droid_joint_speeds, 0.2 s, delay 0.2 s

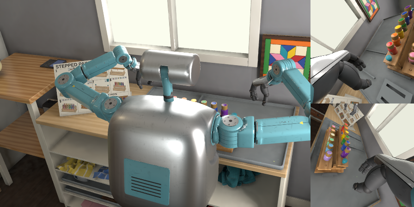R joints 111 77 -73 118 107 -73 -6, 463 -280 241, 0 0 -100, 64 77 0, 40, tips 15 19 124, 24 74 125, 7 75 126. L joints 127 79 -87 128 93 -73 27, 463 280 241, 0 0 -100, -90 43 0, 40, tips 15 -20 124, 24 -74 125, 7 -74 125. Torso joints 179. Base. Camera -887 -479 1082, 75 40 -53, 41 -91 -10

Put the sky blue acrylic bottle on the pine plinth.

done
